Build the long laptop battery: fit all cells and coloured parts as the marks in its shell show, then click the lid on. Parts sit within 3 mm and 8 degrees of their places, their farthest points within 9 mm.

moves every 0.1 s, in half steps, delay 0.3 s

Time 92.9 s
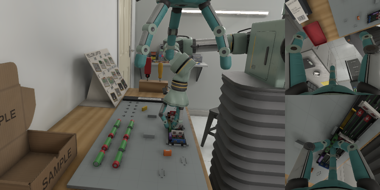C516 R532581445489599501599511490005t500486646i506506644m493506644e539510513 L517506349500600500493500600142t500582647i571459647m429459647e575470316

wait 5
Rm506495496
Rt500504498i498497498m502497498
R502500502t500499500i501500500m499500500
Rt500498500i502501500m498501500
Rt500498500i504502500m497502500
R504500503t500497499i505502500m496502500
Rt500494500i510505502m492504502
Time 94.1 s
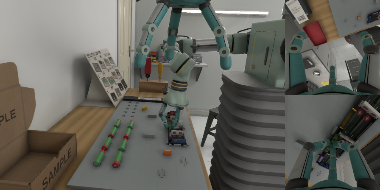C516 R532581445489599501599511490007t500483647i506506644m493506644e539510513 L517506349500600500493500600142t500582647i571459647m429459647e575470316

Rt500495500i512505503m489505503
Ri513506504m488506504
Ri509504503m488505504
Ri504502501m496502501
Ri503501501m497501501
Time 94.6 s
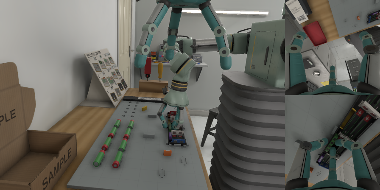C516 R532581445489599501599511490026t500477647i517511645m483511646e539510513 L517506349500600500493500600142t500582647i571459647m429459647e575470316

hold
R502490502i504501502
R502478502m496501501
R502460502500500500500
R501446504i500499500m501499500
R497448516500504500500i498499499
R488460534500508498500
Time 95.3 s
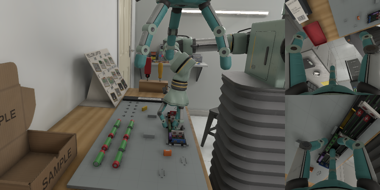C516 R532579445489599501599511490032t500477647i521512647m479512647e539508514 L517506349500600500493500600142t500582647i571459647m429459647e575470316

R477478563498514498500
R464490589498520498500
R456496612498524498500
R452498624499526496500
R449498627499528496500
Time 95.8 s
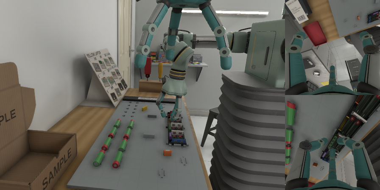C516 R528571452490600501598510484030t500477647i520511647m480511647e541502523 L517506349500600500493500600142t500582647i571459647m429459647e575470316

R449498627499528496500
R450500625499528496500
R450504623498528498500
R456510612500526498500
R463514595500522498500
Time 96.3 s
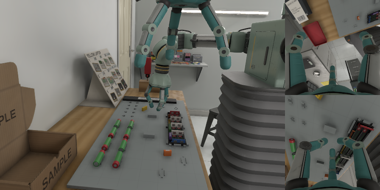C516 R517571480494600502593506464030t500477647i520511647m480511647e550502544 L517506349500600500493500600142t500582647i571459647m429459647e575470316

R474512568500514498500
R485506542500508500500
R495500519
hold
hold
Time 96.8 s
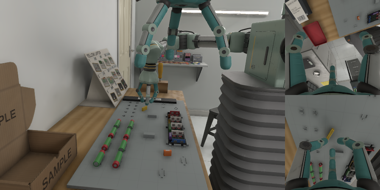C516 R508574501497600502586504449030t500477647i520511647m480511647e556503553 L517506349500600500493500600142t500582647i571459647m429459647e576470316

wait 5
R504498501
hold
hold
R502498500
hold
hold
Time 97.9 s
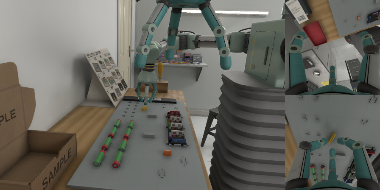C516 R507574502496600502586505448030t500477647i520511647m480511647e556503553 L517506349500600500493500600142t500582647i571459647m429459647e576470316

R502510500500502500500
R504522501
R504534503
R504536503
R502530502
R502522500
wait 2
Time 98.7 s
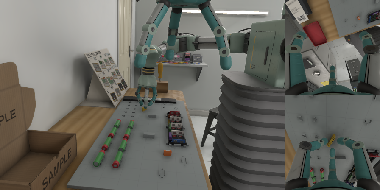C516 R508580502496600502585504448030t500477647i520511647m480511647e556508553 L517506349500600500493500600142t500582647i571459647m429459647e576470316

hold
Rt500504500i496498500m504498500
Rt500510500i495498500m505498500
Rt500505500i495498500m505497500
Rt500505500i495497500m505497500
Rt500503500i495497500m505497500
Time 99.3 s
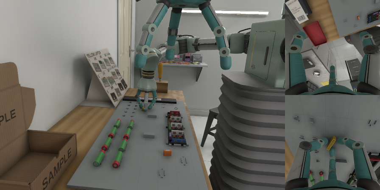C516 R508582502496600502585505448026t500479647i518510647m482510647e556509552 L517506349500600500493500600142t500582647i571459647m429459647e576470316

R504494503t500505498i495497497m506497497
R504482503t500511494i487492492m513492492
R504468503t500514492i485490489m515490489
R502450500t500512494i491492494m509492493
R505442495500498498500i493493495m508493495
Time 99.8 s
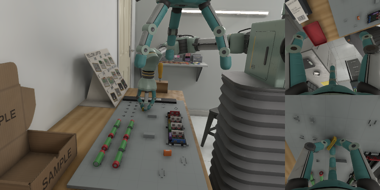C516 R508582502496600502585505448011t500486647i511507646m489507646e556508553 L517506349500600500493500600142t500582647i571459647m429459647e576470316

R513450482501494496500
R527468464503488494500i492493495
R543486439504480490500
R555496416506474487500
R564498402507468483500t500511495i494493496m507493495
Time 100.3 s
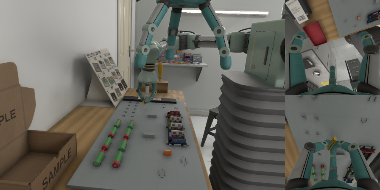C516 R509572500497600503586504449005t500487646i506507643m494507643e555502552 L517506349500600500493500600142t500582647i571459647m429459647e576470316

R569500394505466483500i494494496m506493495
R572504393505466483500t500510495m506494496
R569508396503468482500i495494496m505494496
R560512411503472484500i496494497
R549514429502478486500t500509496i496495497m504494497
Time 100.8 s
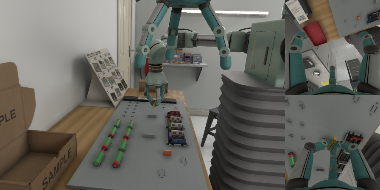C516 R522571480507599508595496470005t500487646i506507643m494507644e546501537 L517506349500600500493500600142t500582647i571459647m429459647e575470316

R532512455501486492500
R521506475m504495497
R510502492498498498500
Rt500509496i497495498
Rt500508496m503495497
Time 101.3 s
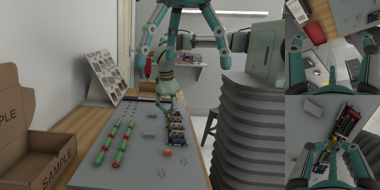C516 R533574463515598512598486487005t500486646i506507643m494506644e541503523 L517506349500600500493500600142t500582647i571459647m429459647e575470316

hold
Ri497496498m503495498
hold
hold
Ri498496498
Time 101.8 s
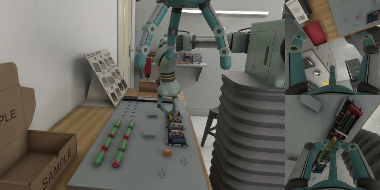C516 R533575462516598512598485488005t500486646i506507644m494507644e541503522 L517506349500600500493500600142t500582647i571459647m429459647e575470316

hold
hold
R500502502499498504500
R499508504
R499512504
R501514504500500502500
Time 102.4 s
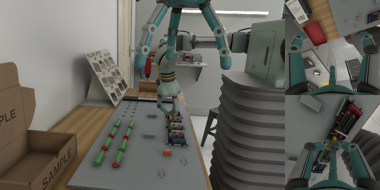C516 R533575462516598512598486488006t500486646i507507644m494507644e541503522 L517506349500600500493500600142t500582647i571459647m429459647e575470316

R502514502
R502512500
R500510500
R498506498
R498504498498500500500
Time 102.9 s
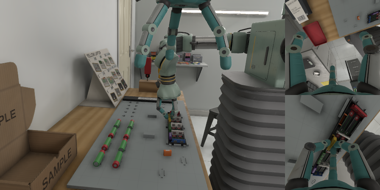C516 R533578463514598512599487488006t500486646i507507644m494507644e541506523 L517506349500600500493500600142t500582647i571459647m429459647e575470316

R498500498494500501500
R500498502486500502500
R499498508475500504500
R501502508472500509500
R503504509477500516500
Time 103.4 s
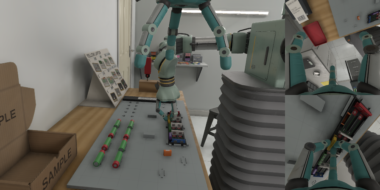C516 R532580462514599508599487489006t500486646i507507644m494507644e541507524 L517506349500600500493500600142t500582647i571459647m429459647e575470316

R510506504493500529500
R514506500508500538500
R513504498511500530500
hold
hold
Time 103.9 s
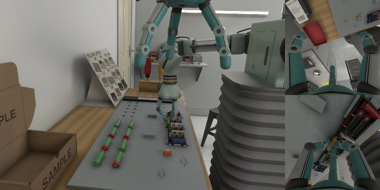C516 R532581463498600497599502490006t500487646i507507644m494507644e545511533 L517506349500600500493500600142t500582647i571459647m429459647e575470316

R502498502
hold
Rt500506497m502496498 Lt500496500i496502500m504502500
Rt500502499i499499499m501499499 L503492505t500488500i489506500m511506500
Rt500499500i501500500m499500500 L504492511t500488500i490506500m510506500
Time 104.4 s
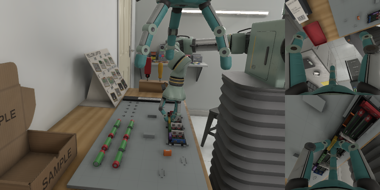C516 R533581463491600500599508490006t500487646i507507644m494507644e544510531 L517506349500600500493500600142t500582647i571459647m429459647e575470316

Rt500498500i502501500m498501500 L506510525t500490500i491506500m509506500
R502496502t500497500i503502500m497502500 L509538542502500500500t500494500i491506500m509506500
R502486502t500496499i504502500m496502500 L510572561t500495500i490505500m510505500
R502470502t500494500i508503502m491503502 L512594573t500495500i490505500m510505500
R504452503i508502502m491502502 L514610584502500500500t500494500i490505500m510505500
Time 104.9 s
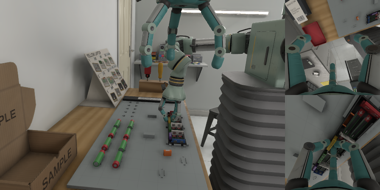C516 R533581463491600500599508490010t500484647i509508644m492508644e544510531 L518508353500600500493500600116t500567647i557468647m443468647e574471316

R505442509500498500500i507501502m493502502 L515614588504500501500t500492500i490506500m510506500
R506440523500494498500m496501501 L517616590t500492500i490506500m510506500
R505442543502486498500m497500501 L515616590504500501500t500491500i490506500m510506500
R506440570502476498500 L515616590504500501500t500492500i490506500m510506500
R508434595502468498500 L515616590t500492500i489506500m511506500
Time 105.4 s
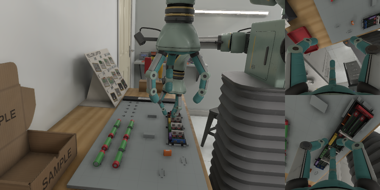C516 R533572464492600500599508492027t500478647i518511646m483511646e544503533 L520532370500600501494499600085t500556647i542476647m458476647e566483318

R509426611503464496500 L515618588t500489500i489506500m511506500
R509422619503460496500 L516618584504500501500t500488500i489507500m511507500
R509420621503458496500 L513610573t500488500i490506500m510506500
R509420621503458496500 L510592559t500487500i495503500m505503500
R509418621503458496500 L508562538t500487499i497502499m503502499
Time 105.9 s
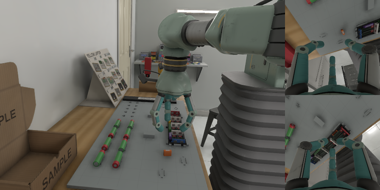C516 R534557484493600500599507515028t500478647i518511646m481511647e556490552 L523559390500600503494497600051t500541647i526485647m474485647e554496326

R509418621503458496500 L504534521t500497499i495503498m505503498
R509418621503458496500i501500501 Lt500492496i487507494m513507494
R509418621503458496500 L504502503t500499500i499500500m501501500
R509420621503458496500 Lt500492498i494503497m506503497
R509420619503458496500 Lt500488496i489506494m511506494
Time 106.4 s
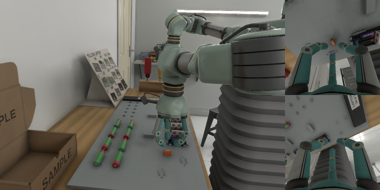C516 R536539512496600499589504546028t500478647i519511646m481511647e577479570 L524573399500600504493496600026t500527645i516491645m484491645e549504331

R510424617503458496500 Lt500501501i504498502m495497502
R509432613501458496500 Lt500504503i509495504
R507446599501464496500 Li511494505m489494505
R506460580502470498500
R505476552502480498500
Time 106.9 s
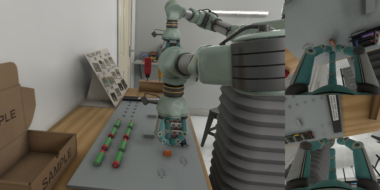C516 R537522539499600499570502572028t500478647i520511647m481511647e596473579 L524574399500600504494496600020t500521645i514492645m485491645e549504331

R503486527
R503494509
R502496500502498500500
R502496498
hold
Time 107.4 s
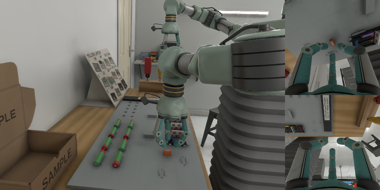C516 R538517551500600499559501581028t500478647i520511647m481511647e601471580 L524574399500600504494496600029t500523647i519489646m481489646e549504331

hold
hold
hold
L501498496
R503498496
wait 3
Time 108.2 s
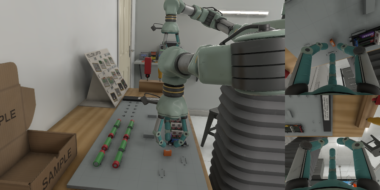C516 R538517551500600500558500581028t500478647i520511647m481511647e601471580 L524574399500600504494496600029t500523647i519489646m481489646e549504331

L502498498
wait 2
L500512498
L500524498
L500534498
L500534498502500502500
L502530498
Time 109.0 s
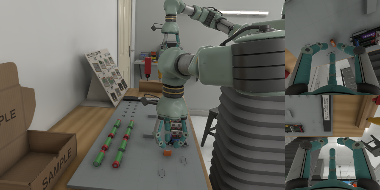C516 R538517551500600500558500581028t500478647i520511647m481511647e601471580 L524576398500600504494496600029t500523647i519489646m481489646e549505331

L502522498
L502512498500500500500
hold
hold
hold
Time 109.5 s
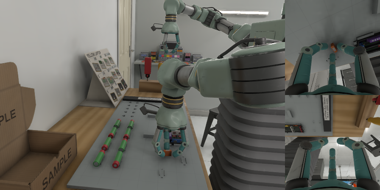C516 R538517551500600500558500581028t500478647i520511647m481511647e601471580 L523582398499600505494495600029t500523647i519489646m481489646e549509331

Lt500495500i496502500m504502500
hold
L502496500t500495500i496502500m504502500
Lt500495500i496503500m504503500
Lt500495500i496503500m504503500
L502496498t500499500i499501500m501501500
L502484498t500495497i493504496m507504496
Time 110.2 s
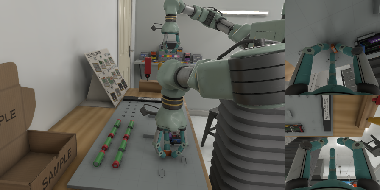C516 R538517551500600500558500581028t500478647i520511647m481511647e601471580 L523582398499600504494496600019t500517647i515491647m485491647e549509331

L502468498t500490494i487507492m513507492
L502450502t500488493i486509491m514508491
L503442507500496500500t500487493i490509493m510509493
L506450525500488498500t500486493i489509492m511509492
L509468550503476494500i488510491m512510491
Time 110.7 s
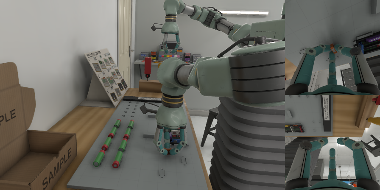C516 R538517551500600500558500581028t500478647i520511647m481511647e601471580 L523579399499600505494495600005t500514645i507493643m493493643e549507331

L514486584503460492500t500485492
L519494613504444489500
L521498634504434487500t500486493m511509492
L523500644505428485500i489509492
L523500648505426485500
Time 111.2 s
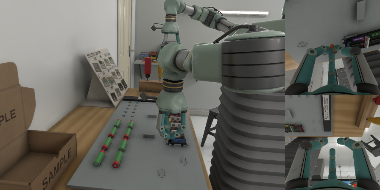C516 R538517551500600500558500581028t500478647i520511647m481511647e601471580 L525571409502600506476495597004t500513645i506494643m494494643e542506341

L525500649503426484500
R503496496 L523498648501426484500m510509493
L523500646501428484500t500487493i490509493
L523502644499428482500
L522508638499430482500
